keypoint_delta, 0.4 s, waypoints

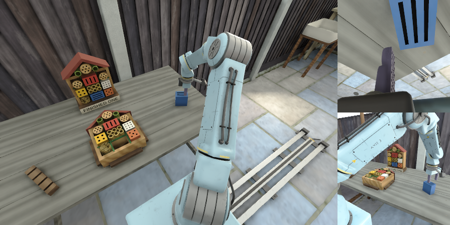R 94 603 699, 0 100 0, -1 0 100, 65. Base. Camera 715, 0 74 67, 100 0 0

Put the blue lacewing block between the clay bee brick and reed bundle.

R483526505501501500501500500 B500500500
